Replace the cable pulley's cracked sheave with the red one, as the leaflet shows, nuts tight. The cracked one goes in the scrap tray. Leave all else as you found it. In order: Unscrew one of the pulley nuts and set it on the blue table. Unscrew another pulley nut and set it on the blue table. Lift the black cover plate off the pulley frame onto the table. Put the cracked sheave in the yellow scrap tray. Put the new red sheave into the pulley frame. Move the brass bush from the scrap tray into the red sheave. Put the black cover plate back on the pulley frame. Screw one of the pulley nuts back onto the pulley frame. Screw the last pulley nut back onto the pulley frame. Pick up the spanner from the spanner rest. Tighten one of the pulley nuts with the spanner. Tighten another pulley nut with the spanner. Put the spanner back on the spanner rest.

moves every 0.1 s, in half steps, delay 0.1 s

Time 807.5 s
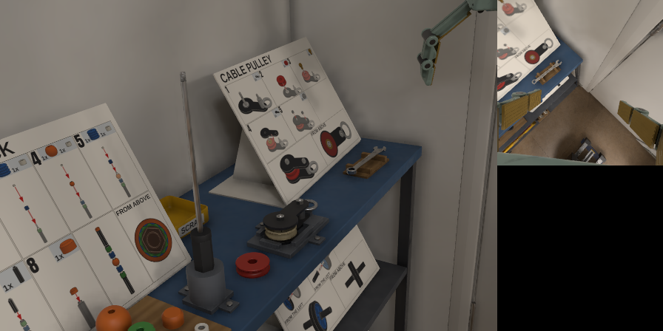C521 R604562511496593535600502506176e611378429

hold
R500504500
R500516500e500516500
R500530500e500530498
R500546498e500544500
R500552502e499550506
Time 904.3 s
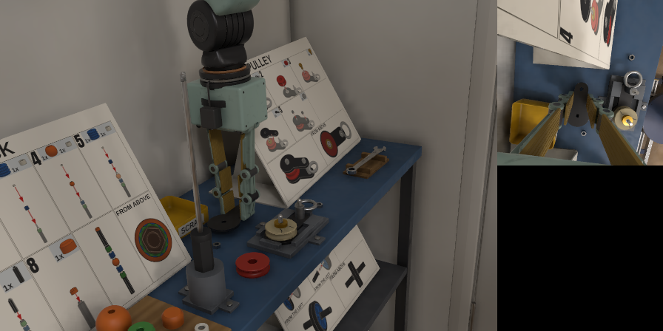C521 R486612485501600500583499444033e535438426

hold
hold
hold
hold
R500482500
R500458500500502500500
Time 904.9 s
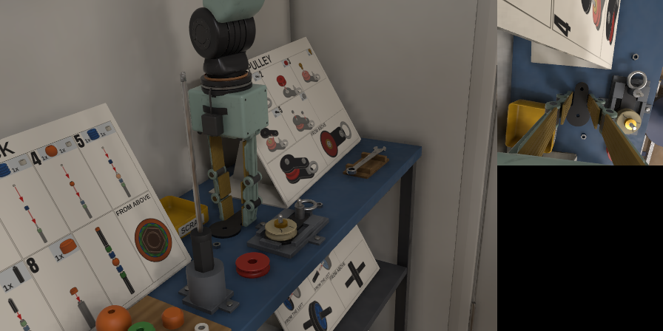C521 R486612485500600500583500445043e535438426

R500436498500504500500
R503432496500512502503
R505444493499538506500
R510456489499562510505
R510476489497568510500
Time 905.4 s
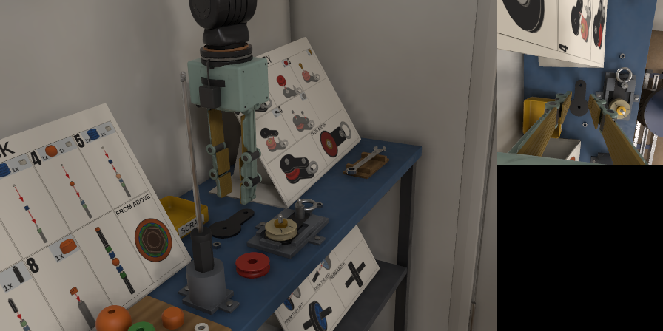C521 R487597484497600501571503430048e541426420

R510488489497562510500
R509498493497554508500
R509498493497550508504
R509498491494558511500
R510498485492572515503
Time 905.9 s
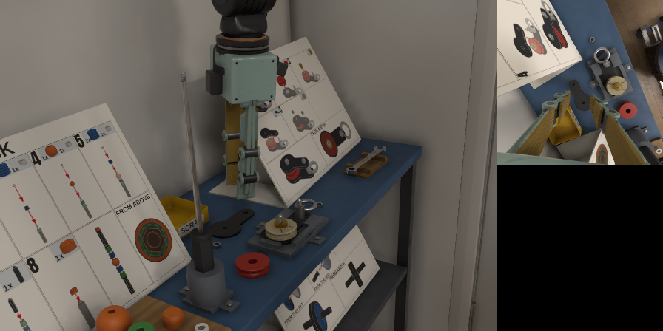C521 R489595482490599502526505404052e546422418

R515496484487588520500
R513496484485596522500
R516496486483592522500
R512496486483580520504
R510498489485562516500
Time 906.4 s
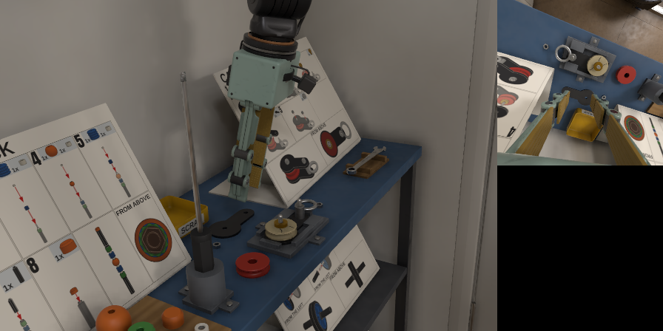C521 R492595478477597505456494410055e552417418

R507498491488550512500
R507500491488548512500
R510498489486554514503
R512496488484566516500
R512496486480578515500
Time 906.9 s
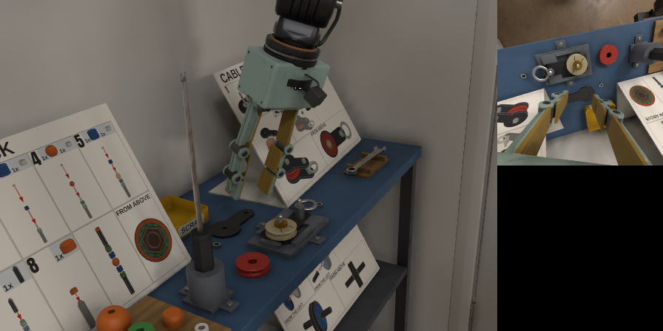C521 R495594475467594509417475451062e557414417

R512496486475584517500
R512498486473582518500
R512500488475570517500
R510498489480558513500
R507500491484548512500
